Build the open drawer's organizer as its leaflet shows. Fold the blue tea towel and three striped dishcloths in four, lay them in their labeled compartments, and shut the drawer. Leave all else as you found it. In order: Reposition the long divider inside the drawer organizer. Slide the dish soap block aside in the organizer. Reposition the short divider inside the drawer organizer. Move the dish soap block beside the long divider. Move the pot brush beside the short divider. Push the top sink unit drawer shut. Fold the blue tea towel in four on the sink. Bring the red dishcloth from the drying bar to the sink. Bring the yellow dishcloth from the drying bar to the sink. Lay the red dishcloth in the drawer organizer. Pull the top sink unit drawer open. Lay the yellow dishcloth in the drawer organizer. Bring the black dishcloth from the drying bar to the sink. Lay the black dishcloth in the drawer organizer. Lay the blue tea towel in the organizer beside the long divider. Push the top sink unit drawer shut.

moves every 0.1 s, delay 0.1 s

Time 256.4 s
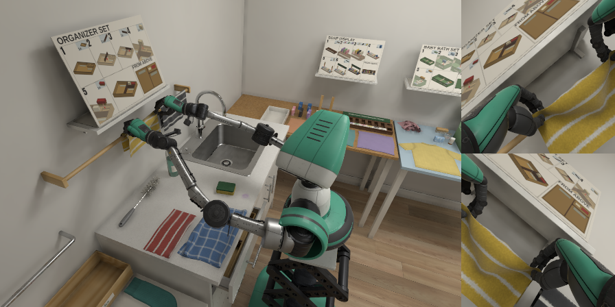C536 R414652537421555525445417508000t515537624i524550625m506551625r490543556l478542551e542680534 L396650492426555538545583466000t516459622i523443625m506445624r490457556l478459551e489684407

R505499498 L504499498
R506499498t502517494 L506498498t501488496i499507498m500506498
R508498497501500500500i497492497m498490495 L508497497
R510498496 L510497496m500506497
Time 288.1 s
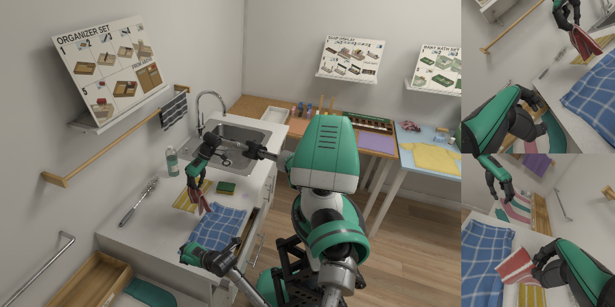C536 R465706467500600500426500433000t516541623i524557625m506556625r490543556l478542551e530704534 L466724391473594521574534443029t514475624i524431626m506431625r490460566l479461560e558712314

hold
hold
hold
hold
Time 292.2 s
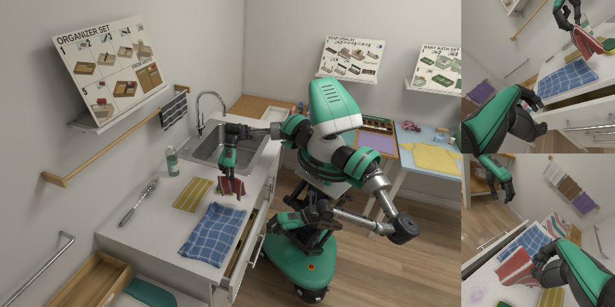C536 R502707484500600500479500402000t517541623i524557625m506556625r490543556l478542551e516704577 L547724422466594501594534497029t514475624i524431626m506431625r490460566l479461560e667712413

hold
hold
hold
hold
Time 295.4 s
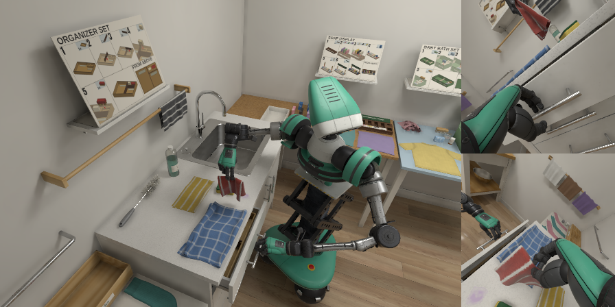C536 R502707484500600500479500402000t517541623i524557625m506556625r490543556l478542551e516704577 L537779438445582514579557480023t515472624i524434625m506434626r490460566l479461560e665739426

L497504501e496503502
L498502500e498501501
Le499501501
hold
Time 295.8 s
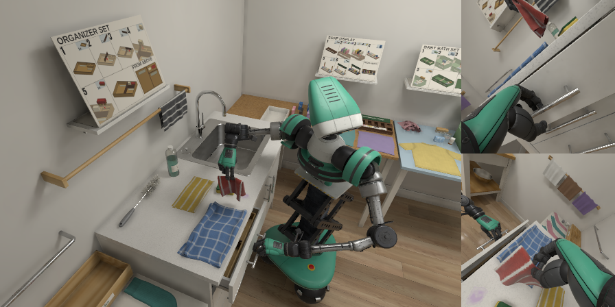C536 R502706484500600500479500402000t517541623i524557625m506556625r490543556l478542551e516704577 L536782438445582514580557480023t515472624i524434625m506434626r490460566l479461560e663741427

hold
Lt500497501i500504500m500503500
Lt500497500i500502500m500503499r500500499
Lt500499500m500502500r500501500
Lt500498500i500501500m500501500r500501500
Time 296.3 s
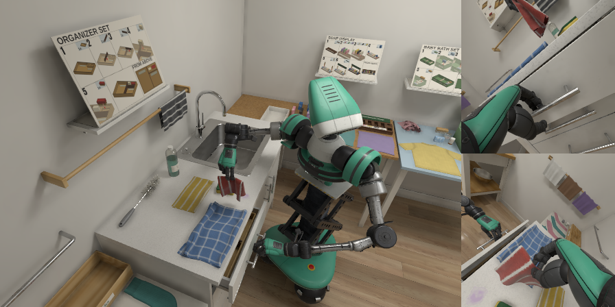C536 R502707484500600500479500402000t517541623i524557625m506556625r490543556l478542551e516704577 L536782438445582514580557480019t515470624i524437625m506436625r490460566l479461560e663741427

Lt500494498i500503499m500503499r500500499l500500499
Lt500496500i500505500m500505500r500499500l501500500
Lt500501500i500500501m500499500
Lt500498500i500501500m500501500r499500500
Lt500500501i500502500m500502500r499500500
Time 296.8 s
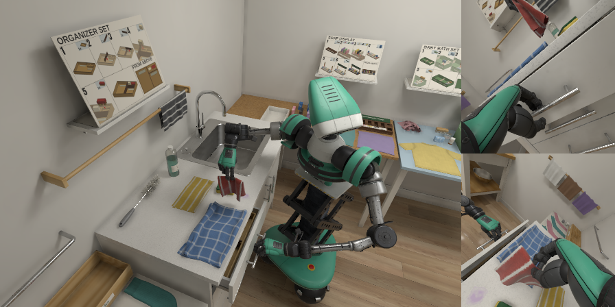C536 R502707484500600500479500402000t517541623i524557625m506556625r490543556l478542551e516704577 L536782438445582514580557480013t515467624i524439626m506439625r490460566l479461560e663741427

Lt500499500m500501500
Lt500495499i499504499m500503499r500500499l500500499
Lt500499500i500501500m500501500r501500500l499500500
Lt500496499i500502499m500502499r501500499l500500499
Lt500493498i500503499m500504499r500500497l501500497
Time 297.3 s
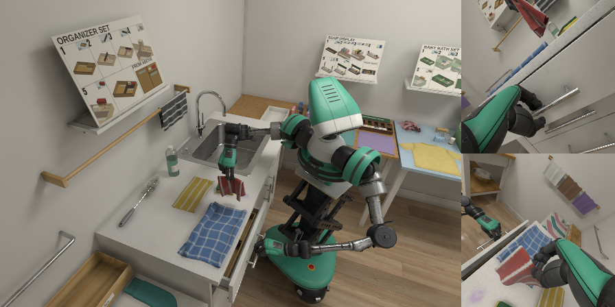C536 R502707484500600500479500402000t517541623i524557625m506556625r490543556l478542551e516704577 L536782438445582514580557480007t515464624i523442625m506442625r490460565l478461559e663741427

Lt500501500i500499500m500500501r500500501l501500500
Lt500504501i500498501m500499501
Lr500500502
L501499500l500500501
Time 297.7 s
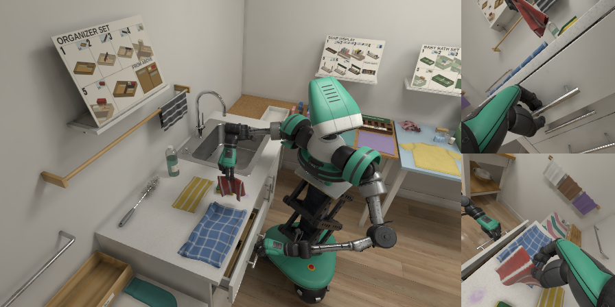C536 R502707484500600500479500402000t517541623i524557625m506556625r490543556l478542551e516704577 L536782438445582514580557480007t515464624i524442625m506442625r490460566l479461559e663741427

L502499500
L502500500
L503500499
L505500498
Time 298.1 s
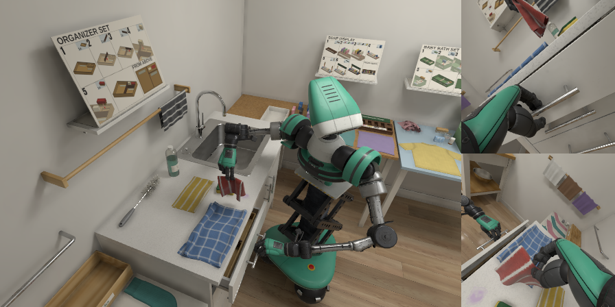C536 R502707484500600500479500402000t517541623i524557625m506556625r490543556l478542551e516704577 L536782438445582514580557480009t515465624i524441626m506441626r490460566l479461560e664741427

L507499497m500502499
L509499497i500503499
L511499496500501501500m499505498
L514499495i499506498m499506497
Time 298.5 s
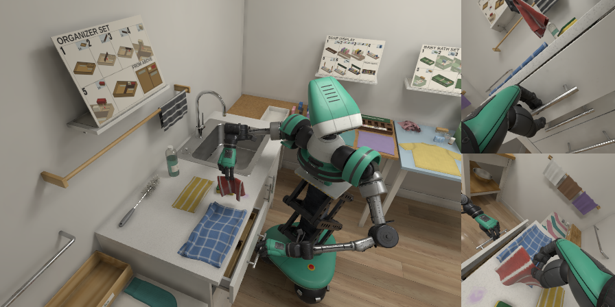C536 R501707484500600500478500402000t517541623i524557625m506556625r490543556l478542551e516704577 L538782437445582514580557480012t515465624i524438626m507438627r490460566l479461560e666741427

L516499494m499507497
L518499493i499506498m500507497
L520499493i499506498
L522499492m500506497
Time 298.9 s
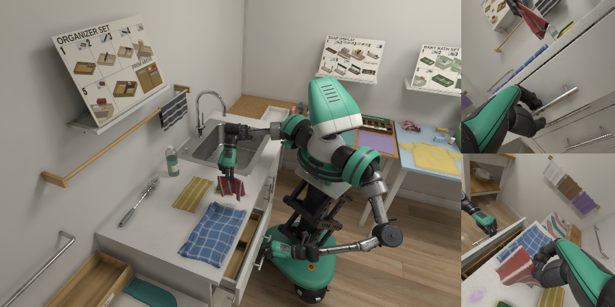C536 R502707484500600500479500402000t517541623i524557625m506556625r490543556l478542551e516704577 L545782434444582515579558479010t515465624i524440626m506440626r490460566l479461560e672741428

L524499492i499506498m500506497
L525499491m500506497
L526499491
L526499491e521491502
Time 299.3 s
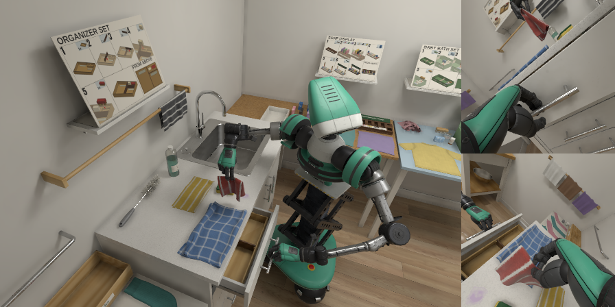C536 R502707484500600500479500402000t517541623i524557625m506556625r490543556l478542551e516704577 L553782431444582515579558479008t515465624i524442625m507441625r490460566l479461560e678740430

L526499491
L526498491i499504499m499505498
L526498491m499505498
L526499491
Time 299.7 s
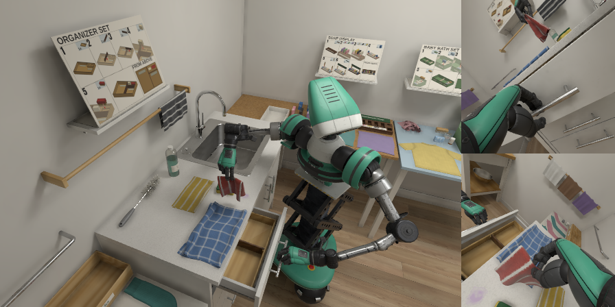C536 R502707484500600500479500402000t517541623i524557625m506556625r490543556l478542551e516704576 L563782427444582515579558480008t515465624i524442625m506442625r490460566l479461560e686737431

L526499491
L525499491
L525499491
L526499491i500503500
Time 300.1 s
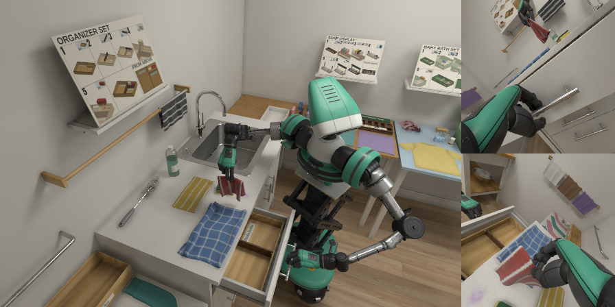C536 R502707484500600500479500402000t517541623i524557625m506556625r490543556l478542551e516704576 L572782423444582515579558480007t515465624i523443625m506442625r490460566l479461560e693734433

L526498491
L526499491e514489505
L526499491i499503499m500504498
L526499491
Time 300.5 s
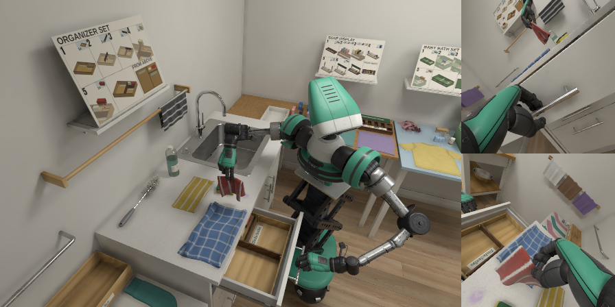C536 R502707484500600500479500402000t517541623i524557625m506556625r490543556l478542551e516704577 L582782419444582515579558480008t515465624i524442626m506442625r490460566l479461560e699731436

L525499492e512501513
L525499492i499502498e511504515
L526499491e511500512
L526499491
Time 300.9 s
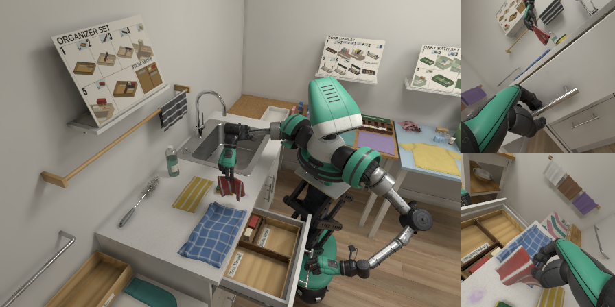C536 R502707484500600500479500402000t517541623i524557625m506556625r490543556l478542551e516704577 L592782415444582514579558480008t515465624i523442625m506442626r490460566l479461560e704730440

L525498491i500503499
L524498492
L523498492
L521498493m499504497
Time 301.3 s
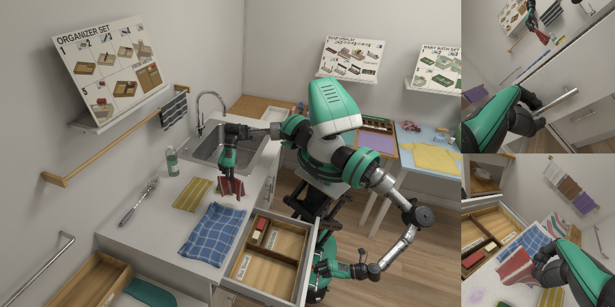C536 R502707484500600500479500402000t517541623i524557625m506556625r490543556l478542551e516704576 L601782411444582514579558480008t515465624i523442625m506442626r490460566l479461560e708729444

L520499493
L518499494e505496504
L515498495i500502500
L512498496m500504498
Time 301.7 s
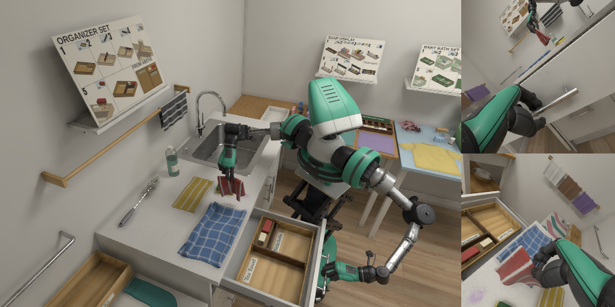C536 R502707484500600500479500402000t517541623i524557625m506556625r490543556l478542551e516704576 L608782408444582514579558479008t515465624i523442625m505442625r490460566l479461560e710729446

L510498496
L508498497m501505498
L506498498
hold
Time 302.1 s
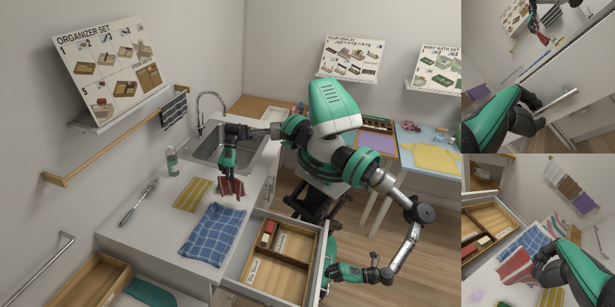C536 R502707484500600500479500402000t517541623i524557625m506556625r490543556l478542551e516704576 L611782407444582514579557479008t515465624i524442626m506441625r490460566l479461560e711728447

hold
L503499500
hold
Li500503499
L501498500t500504500i500498499m499500497
L500498501i500497499m499499497
L500498501t500505500i500495499m499497498
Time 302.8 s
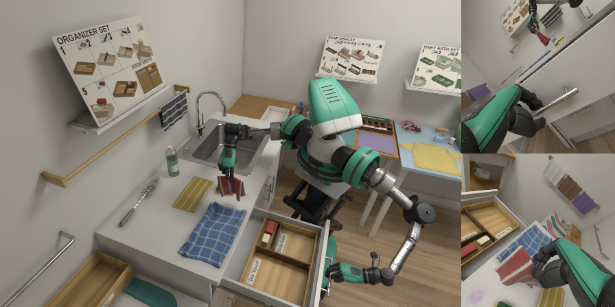C536 R502707484500600500479500402000t517541623i524557625m506556625r490543556l478542551e516704577 L611782407444582514579557479009t515466624i524441625m507441625r490460566l479461560e711728447

Lt500506500i500493500m500494499
L500499500i500494501m500495500
Li500497501m500496500
Lm500498502
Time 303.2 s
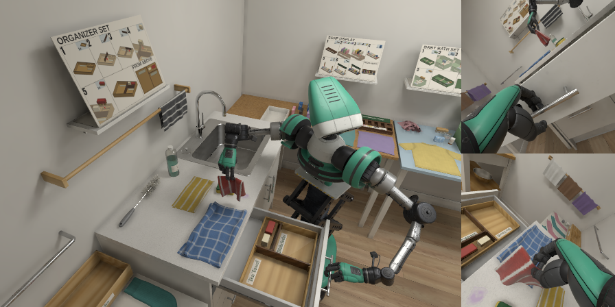C536 R502706484500600500479500402000t517541623i524557625m506556625r490543556l478542551e516704576 L611782407444582514579558479023t515473624i524434625m506435623r490460566l479461560e711728447

hold
hold
hold
hold
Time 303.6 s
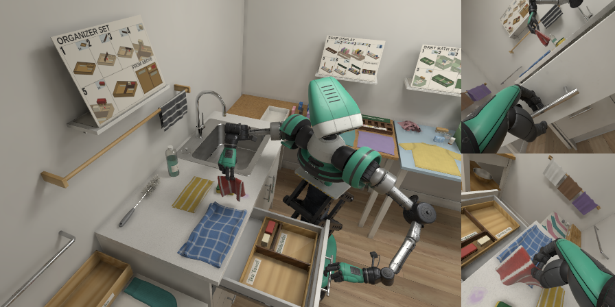C536 R502707484500600500479500402000t517541623i524557625m506556625r490543556l478542551e516704576 L611782407444582514579558479025t515473624i524433625m506433625r490460566l479461560e711728447

Re500494504
Re499485510
Re500478515
R499500501e500477514
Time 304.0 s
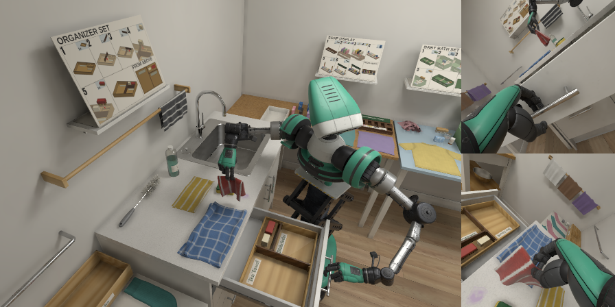C536 R502706484500600500479500402000t517541623i524557625m506556625r490543556l478542551e516701578 L611782407444582514579558479025t515473624i524433625m506433625r490460566l479461560e711728447

R499498501e501477513
Re502478512
R500498500499501500500e503478510
R500499501e504478511
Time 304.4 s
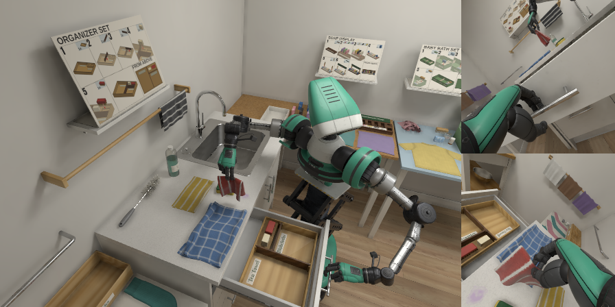C536 R502707484500600500479500402000t517541623i524557625m506556625r490543556l478542551e517689585 L611782407444582514579558479025t515473624i524433625m506433625r490460566l479461560e711728447

R500499501e504478508
Re504481508
hold
hold
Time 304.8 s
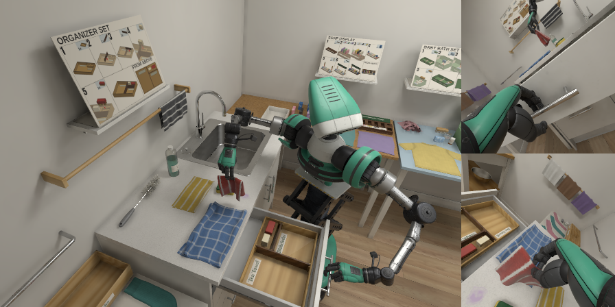C536 R502706484500600500479500402000t517541623i524557625m506556625r490543556l478542551e518683587 L611782407444582514579558479025t515473624i524433625m506433625r490460566l479461560e711728447

R500500500
hold
hold
hold
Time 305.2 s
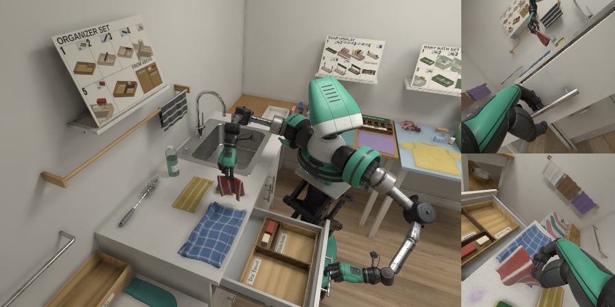C536 R502707484500600500479500402000t517541623i524557625m506556625r490543556l478542551e518682587 L611782407444582514579558479025t515473624i524433625m506433625r490460566l479461560e711728447

hold
hold
hold
hold
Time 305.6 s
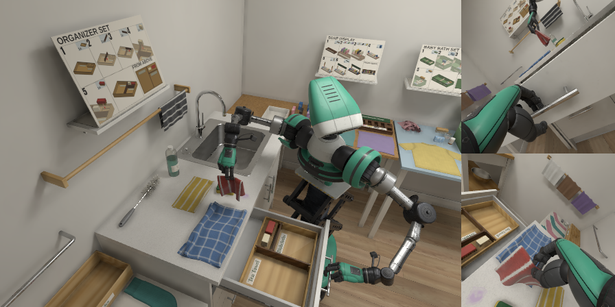C536 R502707484500600500479500402000t517541623i524557625m506556625r490543556l478542551e518682587 L611782407444582514579558479025t515473624i524433625m506433625r490460566l479461560e711728447

hold
R502500497
R505501493499501500500 L501499500
R508502488498501501500 L501498500
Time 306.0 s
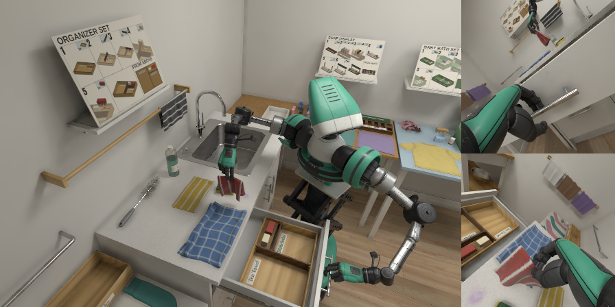C536 R502707483500600500478500402000t517541623i524557625m506556625r490543556l478542551e518682587 L611782407444582514579558479025t515473624i524433625m506433625r490460566l479461560e711728447

R511502483497502501500 L502497500
R515503477496502501500 L502496499
R519504471496502501500 L503496499
R521505469495503502500 L503495499
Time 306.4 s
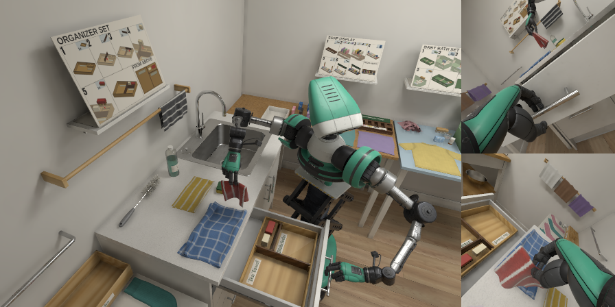C536 R508708475499600495476495403000t517541623i524557625m506556625r490543556l478542551e517682583 L612780407444582514579558479025t515473624i524433625m506433625r490460566l479461560e711728448

R521506468495503502500e499496479 L503495499
R521506468495503502500e500496479 L503495500
R521505467495503502500e501495475 L503496500
R521504467494503502500 L503494499
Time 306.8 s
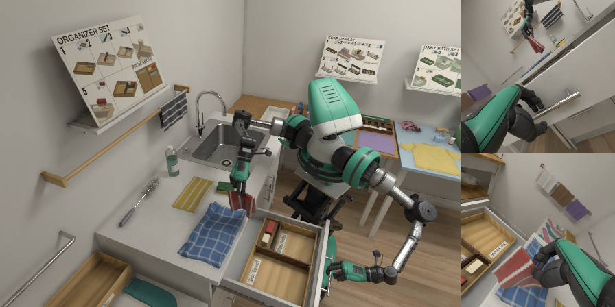C536 R516710460496599489472488405000t517541623i524557625m506556625r490543556l478542551e517681574 L613778406444582514579558479025t515473624i524433625m506433625r490460566l479461560e712727448

R521506468494503501500 L504496500
R521506468494503501500 L504495500
R521506468495503502500 L503495499
R521507468495503502500 L503495499
